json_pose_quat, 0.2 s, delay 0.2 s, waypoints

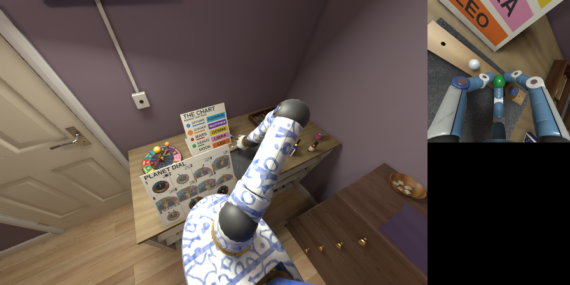R 469 -359 55, 55 -22 -80, 4 -96 29, 20, tips 0 -18 146, 15 9 146, -15 9 146. Base. Camera 7 112 809, 56 -33 -76, -50 -87 0
{"arm": {"position": [0.469, -0.359, 0.055], "rotation": [0.134, 0.948, 0.063, 0.283], "gripper": 0.020, "thumb": [0.000, -0.018, 0.146], "index": [0.015, 0.009, 0.146], "middle": [-0.015, 0.009, 0.146]}, "base": [0.000, 0.000, 0.000]}

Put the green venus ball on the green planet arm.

{"arm": {"position": [0.468, -0.359, 0.078], "rotation": [0.133, 0.949, 0.065, 0.279], "gripper": 0.005, "thumb": [0.000, -0.006, 0.141], "index": [0.000, 0.000, 0.137], "middle": [-0.001, 0.001, 0.138]}}
